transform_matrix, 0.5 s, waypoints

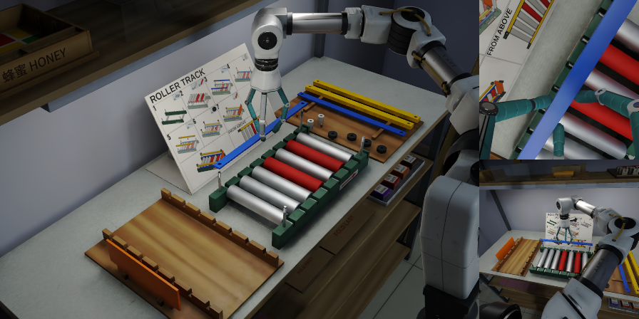R 628 -158 965, 0 -1 -100, -100 0 0, 37, tips 0 -17 201, 25 14 200, -25 14 200. Base. Camera -110 835 1815, 51 -61 -61, -77 -64 -1
matrix: 0.005 -1.000 0.002 0.628 -1.000 -0.005 -0.005 -0.158 0.005 -0.002 -1.000 0.965; gripper: 0.037; thumb: 0.000 -0.017 0.201; index: 0.025 0.014 0.200; middle: -0.025 0.014 0.200
base: 0.000 0.000 0.000

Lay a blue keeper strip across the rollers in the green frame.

matrix: 0.001 -1.000 0.004 0.628 -1.000 -0.001 -0.002 -0.157 0.002 -0.004 -1.000 0.953; gripper: 0.022; thumb: 0.000 -0.013 0.200; index: 0.024 0.012 0.199; middle: -0.024 0.011 0.199
base: -0.001 0.000 0.000
